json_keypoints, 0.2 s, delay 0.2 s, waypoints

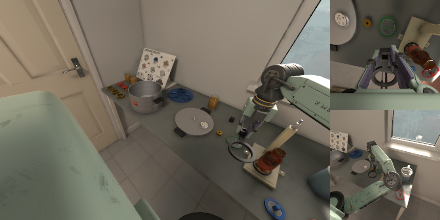R 688 40 155, 0 0 -100, 27 -96 0, 25. Base. Camera 217 59 547, 55 53 -65, 69 -72 0
{"arm": {"points": [687.8, 39.4, 275.4, 681.7, 61.3, 155.5, 693.7, 18.4, 155.4]}, "base": [0.0, 0.0, 0.000]}

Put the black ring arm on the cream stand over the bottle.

{"arm": {"points": [735.7, -38.8, 385.4, 734.5, -24.2, 265.4, 737.1, -53.4, 265.5]}, "base": [0.6, -0.3, 0.000]}
